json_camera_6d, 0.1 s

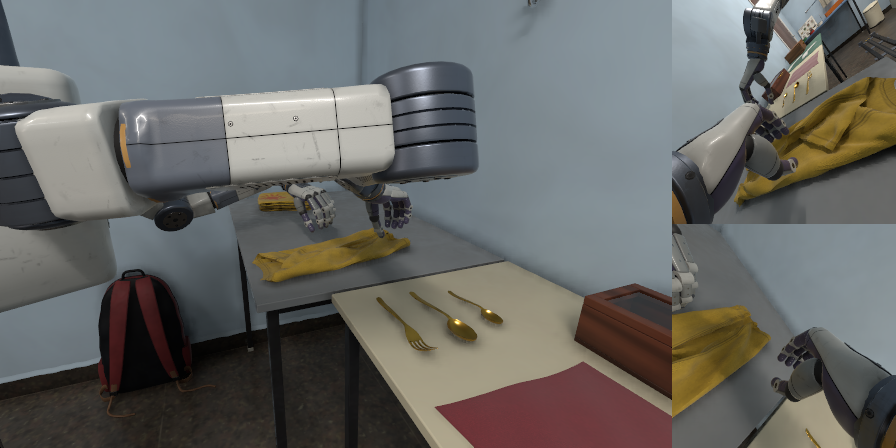R 117 8 804, 20 85 49, 56 -51 66, 27, tips 15 26 124, 21 68 125, 4 68 125, -13 68 122, -28 71 109. L -53 4 929, 35 94 0, -54 20 81, 39, tips 15 -19 124, 21 -74 126, 4 -74 125, -13 -75 121, -27 -77 109. Camera 1142, 0 -95 -31
{"right": {"position": [0.117, 0.008, 0.804], "rotation": [-0.806, -0.146, 0.573, 0.559, -0.507, 0.656], "gripper": 0.027, "thumb": [0.015, 0.026, 0.124], "index": [0.021, 0.068, 0.125], "middle": [0.004, 0.068, 0.125], "ring": [-0.013, 0.068, 0.122], "little": [-0.028, 0.071, 0.109]}, "left": {"position": [-0.053, 0.004, 0.929], "rotation": [-0.764, 0.281, -0.581, -0.543, 0.205, 0.814], "gripper": 0.039, "thumb": [0.015, -0.019, 0.124], "index": [0.021, -0.074, 0.126], "middle": [0.004, -0.074, 0.125], "ring": [-0.013, -0.075, 0.121], "little": [-0.027, -0.077, 0.109]}}

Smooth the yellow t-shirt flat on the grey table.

{"right": {"position": [0.117, 0.008, 0.804], "rotation": [-0.806, -0.146, 0.573, 0.558, -0.507, 0.656], "gripper": 0.028, "thumb": [0.015, 0.026, 0.124], "index": [0.021, 0.068, 0.125], "middle": [0.004, 0.068, 0.125], "ring": [-0.012, 0.068, 0.122], "little": [-0.027, 0.071, 0.109]}, "left": {"position": [-0.052, 0.009, 0.926], "rotation": [-0.771, 0.280, -0.572, -0.546, 0.170, 0.820], "gripper": 0.029, "thumb": [0.015, -0.025, 0.124], "index": [0.021, -0.068, 0.126], "middle": [0.004, -0.070, 0.125], "ring": [-0.013, -0.071, 0.121], "little": [-0.027, -0.071, 0.109]}}
